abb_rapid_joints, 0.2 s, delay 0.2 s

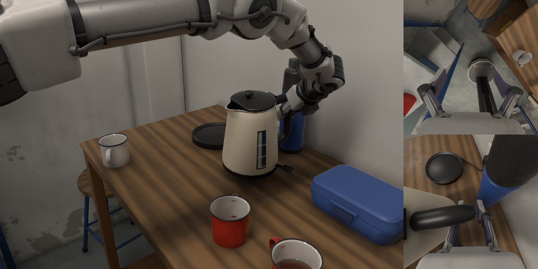R joints 104 48 48 46 -50 -109, 666 -626 157, 61 35 -71, 51 -86 2, 24. L joints 132 0 63 0 -69 0, 681 246 377, 0 0 -100, 0 -100 0, 96. Torso joints 744. Camera -247 -579 528, 88 19 -43, 20 -98 -4
T_ROB_R: MoveAbsJ [103.7,47.6,47.7,45.8,-50.0,-108.7], vmax, fine, tool0;
T_ROB_R: g_MoveTo 24.0;
T_ROB_L: MoveAbsJ [131.7,0.2,62.8,0.0,-68.6,-0.3], vmax, fine, tool0;
T_ROB_L: g_MoveTo 96.0;
Set_torso [744.2];

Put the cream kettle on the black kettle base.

T_ROB_R: MoveAbsJ [105.8,48.2,47.3,42.0,-52.6,-104.0], vmax, fine, tool0;
T_ROB_R: g_MoveTo 0.2;
T_ROB_L: MoveAbsJ [131.7,0.3,63.0,0.0,-68.4,-0.3], vmax, fine, tool0;
